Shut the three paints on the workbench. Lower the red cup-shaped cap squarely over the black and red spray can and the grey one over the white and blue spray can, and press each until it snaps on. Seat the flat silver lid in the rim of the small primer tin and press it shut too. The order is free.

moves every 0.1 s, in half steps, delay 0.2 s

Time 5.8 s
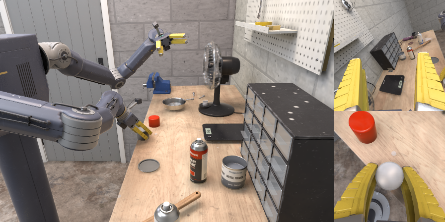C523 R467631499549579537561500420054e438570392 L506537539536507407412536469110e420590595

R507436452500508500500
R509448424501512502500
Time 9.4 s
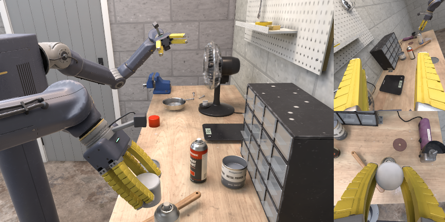C523 R487587350561579490484500401054e385537299 L506537539536507407412536469110e420590595

R528536497
R510542497
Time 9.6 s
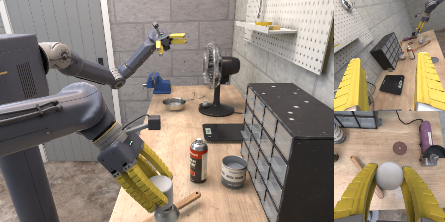C523 R494589349561579490484500401054e389538301 L506537539536507407412536469110e420590595

R502536499
R500528500
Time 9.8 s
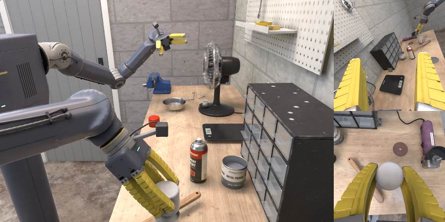C523 R495592349560579490484500401054e391540303 L506537539536507407412536469110e420590595

R498522501
R500514500
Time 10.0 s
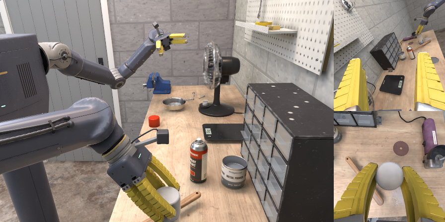C523 R496596349561579490484500401054e391542303 L506537539536507407412536469110e420590595

hold
hold
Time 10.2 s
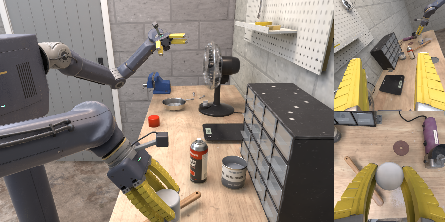C523 R496598349561579490484500401054e391543303 L506537539536507407412536469110e420590595

R500510500500500500522
hold
hold
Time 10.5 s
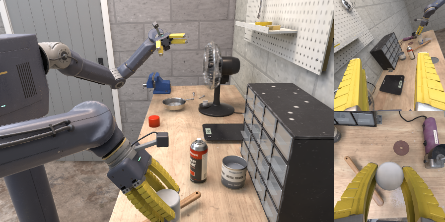C523 R496598349561579490484500401054e391544303 L506537539536507407412536469110e420590595

R500508500
hold
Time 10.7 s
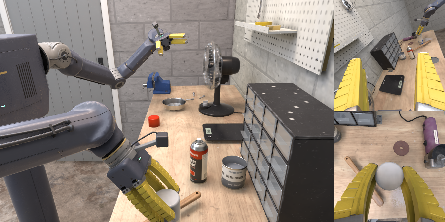C523 R496598349561579491484500401057e391544303 L506537539536507407412536469110e420590595

hold
R500484500
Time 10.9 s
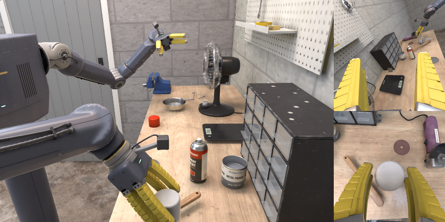C523 R496599349561579490484500401075e391544303 L506537539536507407412536469110e420590595

R500460500
R500440500
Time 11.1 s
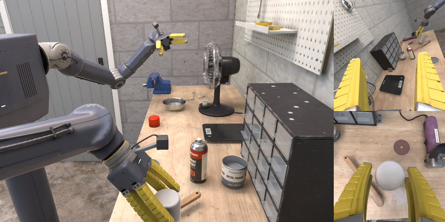C523 R496599349561579490484500401077e391544303 L506537539536507407412536469110e420590595

R500436500
R509446500500500500460
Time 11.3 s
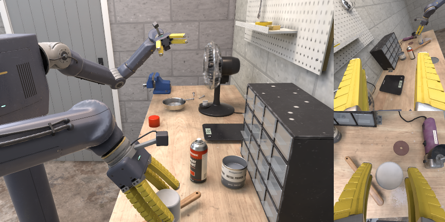C523 R496597349561579490484500401077e391542302 L506537539536507407412536469110e420590595

R523466497501500502460
R525486496501500502460
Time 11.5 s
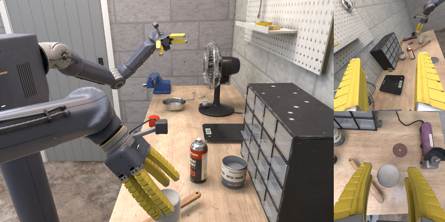C523 R496589348561578490484500401077e391538302 L506537539536507407412536469110e420590595

R514498497500500500500
R504504498
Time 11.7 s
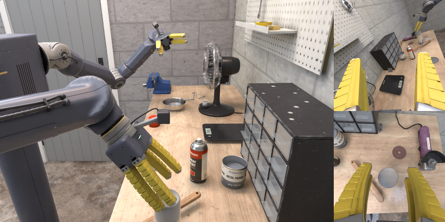C523 R498585348561579491484500401077e392536303 L506537539536507407412536469110e420590595

R500508500500500500460
R500514500500500500460
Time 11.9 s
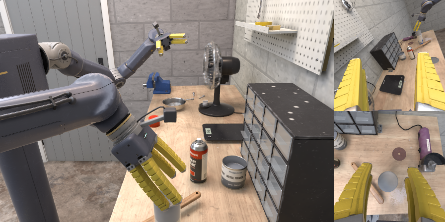C523 R500584348561579491484500401074e393536304 L506537539536507407412536469110e420590595

R500518500500500500460
R500522500500500500461
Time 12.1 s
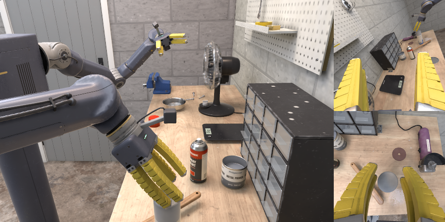C523 R500585348561579491484500401050e393537304 L506537539536507407412536469110e420590595

R500524500
R498526501
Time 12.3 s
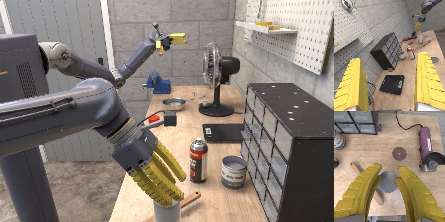C523 R500587348561579491484500401033e393538304 L506537539536507407412536469110e420590595

R498538501e503512501
R498546501
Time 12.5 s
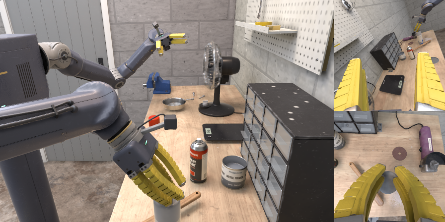C523 R500588348561579491484500401019e393539304 L506537539536507407412536469110e420590595

R496550500
R496554500
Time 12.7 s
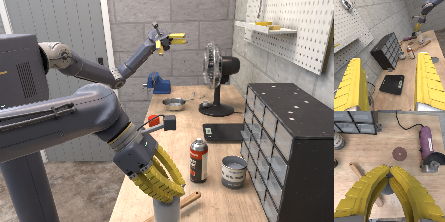C523 R500589348562578491485500401000e393539304 L506537539536507407412536469110e420590595

hold
hold
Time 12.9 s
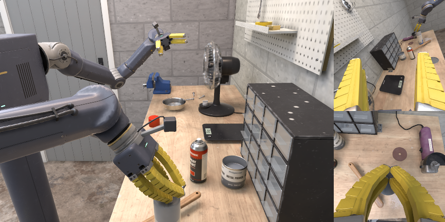C523 R500589348562578491485500401000e393539304 L505537539536507407412536469110e420590595

R494532501
R494508501500502504508
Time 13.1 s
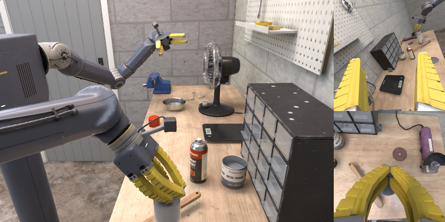C523 R500589348562578491485500401000e393539304 L505537540536507407412536469110e420590595

R495474503
R495442512500498500510
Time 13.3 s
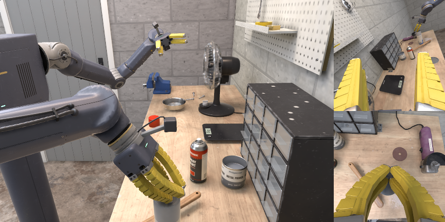C523 R500589348562578491485500401000e393539304 L506537539536507407412536469110e420590595

R491426540500494500515
R482438572501490502515
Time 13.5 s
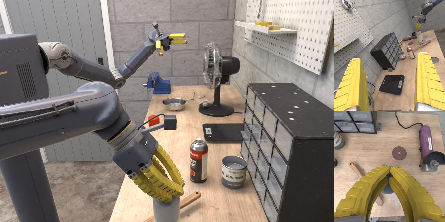C523 R499587348560579490484500401000e393537304 L506537539536507407412536469110e420590595

R478464594501486502500
R474486600501486502521
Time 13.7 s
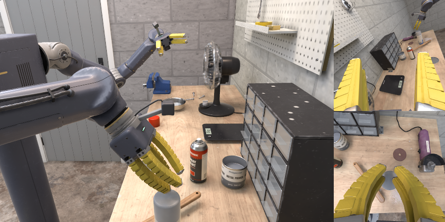C523 R499581350561579491485500401017e394533305 L506537539536507407412536469110e420590595

R473512603499486503500
R475532602499486503532e538504530
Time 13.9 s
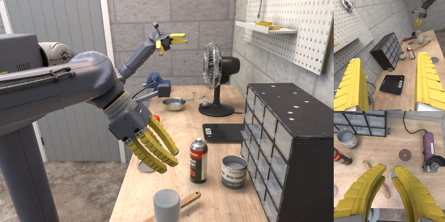C523 R497576359561579494489500401017e396530307 L506537539536507407412536469110e420590595

R475548598501486502500
R475552593501486502540
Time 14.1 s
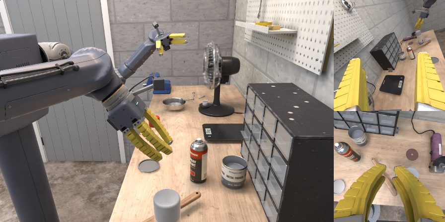C523 R494576372560580497496500400017e400529310 L506537539536507407412536469110e420590595

R476558590501486502530
R477562588501488502527
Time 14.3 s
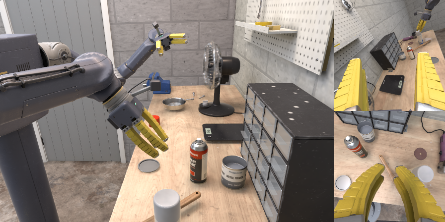C523 R491580382560580500501500400029e404530313 L506537539536507407412536469110e420590595

R477566588501488502500
R479564587501486502510
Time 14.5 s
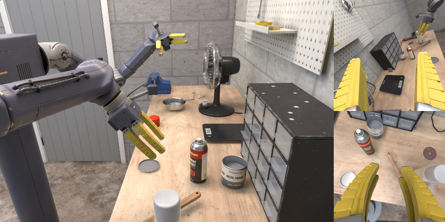C523 R488586392560580503506500400056e409534317 L506537539536507407412536469110e420590595

R476564586501486502500
R478566585501488502510
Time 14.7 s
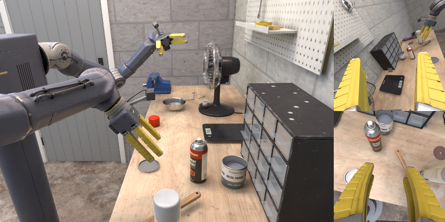C523 R487592399559581505509500400070e413538321 L506537539536507407412536469110e420590595

R478566585500488500500e538540555
R478566585498488501510
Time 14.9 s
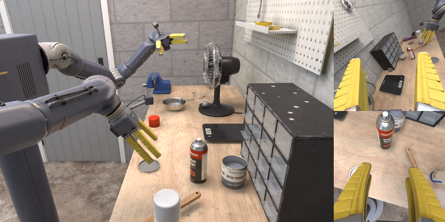C523 R484600410558581509515500401080e417543326 L506537539536507407412536469110e420590595

R477564583501488502500
R479562582501488502506
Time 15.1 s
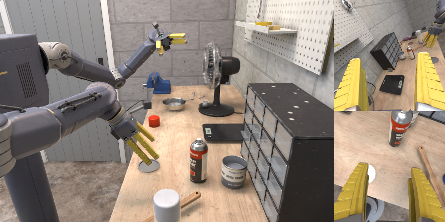C523 R481607419557581511519500402089e421547332 L506537539536507407412536469110e420590595

R482552567500490500500
R485538550500492500500
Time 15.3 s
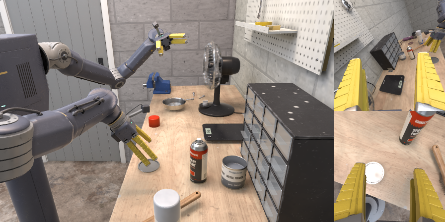C523 R479614428556582513523500403099e425552338 L506537539536507407412536469110e420590595

R493518526
R497506508
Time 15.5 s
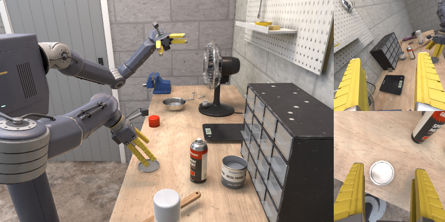C523 R477619435556582515526500403103e428557344 L506537539536507407412536469110e420590595

hold
hold
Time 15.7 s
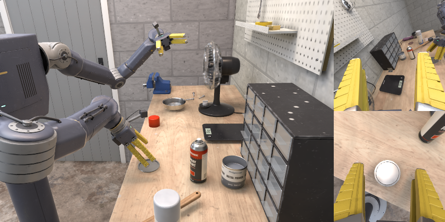C523 R476622439555582516528500404103e428559346 L506537539536507407412536469110e420590595

R508512503
R517526507
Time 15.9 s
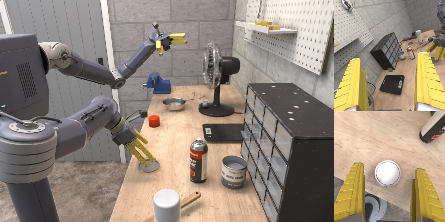C523 R476622439555582516528500404103e428559346 L506537539536507407412536469110e420590595

R520540508
R517546507500500500490e501524515
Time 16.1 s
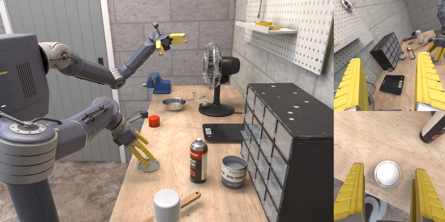C523 R477623440555582516528500404103e428560346 L506537539536507407412536469110e420590595

R511544504e504512512
R504532500e504500507
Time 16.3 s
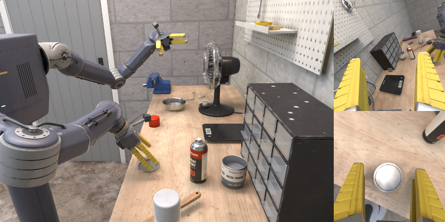C523 R479629441555582516528500404103e429563348 L506537539536507407412536469110e420590595

R499516498
R500504500
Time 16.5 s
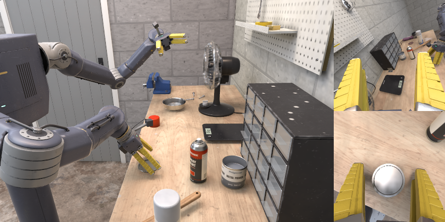C523 R480632441555582516528500404103e429564349 L506537539536507407412536469110e420590595

hold
R500500500500500500490
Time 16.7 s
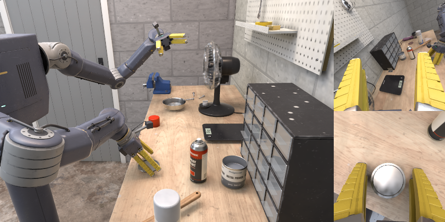C523 R480634441555582516528500404094e429564350 L506537539536507407412536469110e420590595

R500500500500500500483
hold
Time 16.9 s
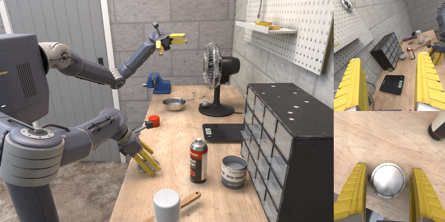C523 R480634441555582516528500404093e429564350 L506537539536507407412536469110e420590595

hold
hold
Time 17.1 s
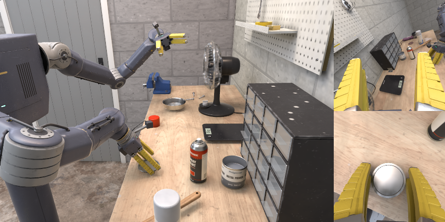C523 R480634441555582516528500404081e429564350 L506537539536507407412536469110e420590595

hold
R501484502
R503464501
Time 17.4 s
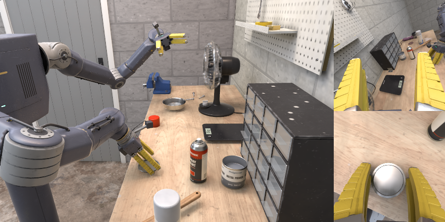C523 R480634441555582516528500404080e429564350 L506537539536507407412536469110e420590595

R510438493500502500500
R521424483500506500500
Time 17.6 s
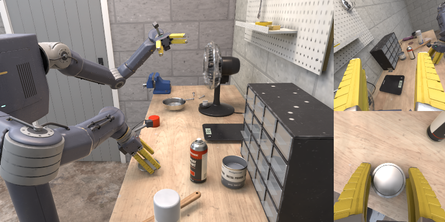C523 R480632441555582516528500404080e429563350 L506537539536507407412536469110e420590595

R536418473500510500500
R549420464500512500500e503436487
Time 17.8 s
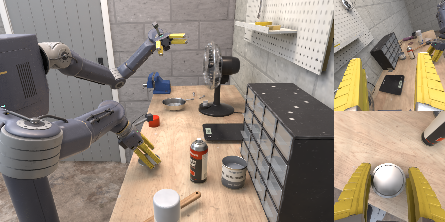C523 R481627441555582516528500404080e430559349 L506537539536507407412536469110e420590595

R557424458499514503500
R559424457500516500500
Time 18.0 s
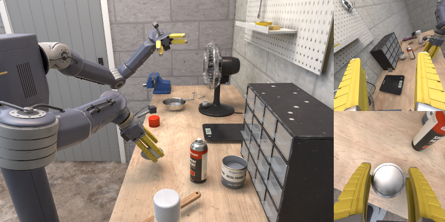C523 R486616437556582514524500403080e430553347 L506537539536507407412536469110e420590595

R561428456500516500500
R563430457500516500500
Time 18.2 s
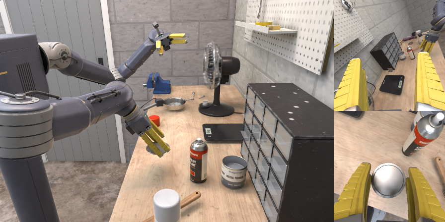C523 R490610433556582512520500402080e430546346 L506537539536507407412536469110e420590595

R569434459499516498500
R574440461499516498500
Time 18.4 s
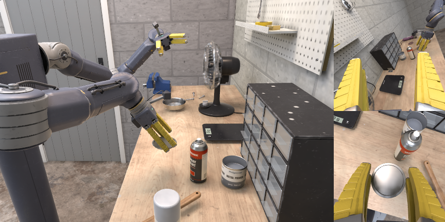C523 R498600428556582507513500401080e430541345 L506537539536507407412536469110e420590595

R582450463499516498500
R590466466500514500500
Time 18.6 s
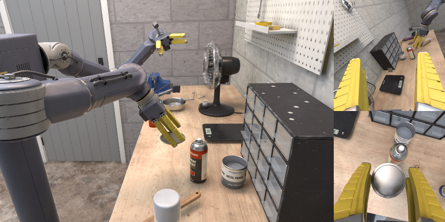C523 R506594423557582504507500400080e430537346 L506537539536507407412536469110e420590595

R596484472499512498500
R593496480499510498500
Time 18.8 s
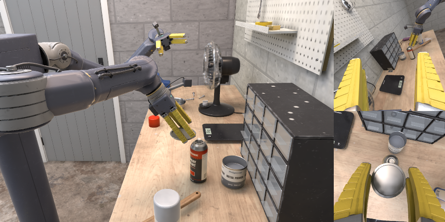C523 R515589419557582501501500400080e431534348 L506537539536507407412536469110e420590595

R576502487499508498500
R554504491499506498500
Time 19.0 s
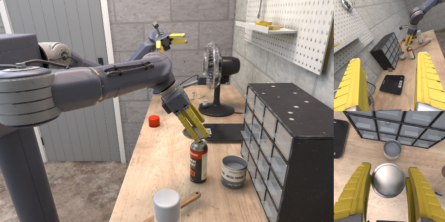C523 R522587417557582499498500400080e433534352 L506537539536507407412536469110e420590595

R528504493
R508502498
